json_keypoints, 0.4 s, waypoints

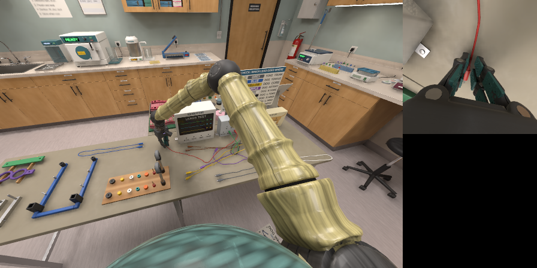R 844 45 825, 3 1 -100, -48 88 -1, 15. Base. Head -16 42. Camera 130 -23 1515, 72 -21 -67, -28 -96 0
{"arm": {"points": [840.5, 43.6, 944.7, 852.1, 29.1, 824.8, 835.0, 60.1, 824.6]}, "base": [0.0, 0.0, 0.000], "head": [-0.280, 0.732]}

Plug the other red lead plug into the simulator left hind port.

{"arm": {"points": [840.8, 42.9, 952.8, 853.6, 26.2, 832.9, 834.1, 61.8, 832.7]}, "head": [-0.278, 0.731]}
